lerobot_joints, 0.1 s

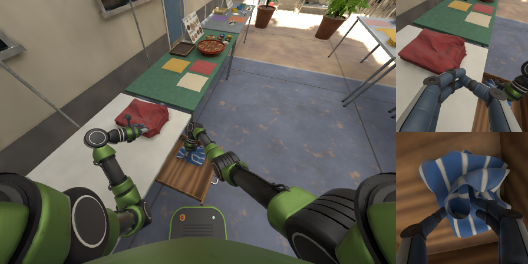R joints -24 35 40 34 -98 56, 538 53 725, -1 0 -100, 83 -56 0, 49, tips 0 -34 146, 12 32 147, -12 33 147. L joints 30 2 129 63 -105 68, 536 302 1040, 76 -8 -64, -10 -99 0, 0, tips 0 3 140, 12 -2 145, -12 -2 145. Torso joints 618. Base. Head 0 55. Camera 106 2 1613, 57 0 -82, 0 -100 0
{"right_j1.pos": -24.4, "right_j2.pos": 35.1, "right_j3.pos": 39.9, "right_j4.pos": 33.5, "right_j5.pos": -97.5, "right_j6.pos": 56.3, "right_grip.pos": 39, "right_thumb_x.pos": 0.0, "right_thumb_y.pos": -33.6, "right_thumb_z.pos": 145.8, "right_index_x.pos": 11.5, "right_index_y.pos": 32.5, "right_index_z.pos": 146.9, "right_middle_x.pos": -11.5, "right_middle_y.pos": 32.6, "right_middle_z.pos": 146.7, "left_j1.pos": 30.1, "left_j2.pos": 2.4, "left_j3.pos": 128.9, "left_j4.pos": 63.5, "left_j5.pos": -104.5, "left_j6.pos": 67.8, "left_grip.pos": 0, "left_thumb_x.pos": 0.0, "left_thumb_y.pos": 2.9, "left_thumb_z.pos": 140.0, "left_index_x.pos": 11.5, "left_index_y.pos": -1.6, "left_index_z.pos": 145.4, "left_middle_x.pos": -11.5, "left_middle_y.pos": -1.6, "left_middle_z.pos": 145.4, "t1.pos": 617.6, "forward.pos": 0.0, "left.pos": 0.0, "turn_left.pos": 0.0, "pan.pos": 0.0, "tilt.pos": 55.0}

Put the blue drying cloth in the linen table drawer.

{"right_j1.pos": -24.4, "right_j2.pos": 37.2, "right_j3.pos": 33.1, "right_j4.pos": 33.3, "right_j5.pos": -93.5, "right_j6.pos": 53.6, "right_grip.pos": 39, "right_thumb_x.pos": 0.0, "right_thumb_y.pos": -33.9, "right_thumb_z.pos": 145.8, "right_index_x.pos": 11.5, "right_index_y.pos": 32.7, "right_index_z.pos": 146.9, "right_middle_x.pos": -11.5, "right_middle_y.pos": 32.9, "right_middle_z.pos": 146.8, "left_j1.pos": 30.1, "left_j2.pos": 2.4, "left_j3.pos": 128.9, "left_j4.pos": 63.5, "left_j5.pos": -104.5, "left_j6.pos": 67.8, "left_grip.pos": 0, "left_thumb_x.pos": 0.0, "left_thumb_y.pos": 9.2, "left_thumb_z.pos": 143.2, "left_index_x.pos": 11.5, "left_index_y.pos": -4.8, "left_index_z.pos": 147.2, "left_middle_x.pos": -11.5, "left_middle_y.pos": -4.8, "left_middle_z.pos": 147.2, "t1.pos": 617.6, "forward.pos": 0.0, "left.pos": -0.2, "turn_left.pos": 0.0, "pan.pos": 0.0, "tilt.pos": 54.8}
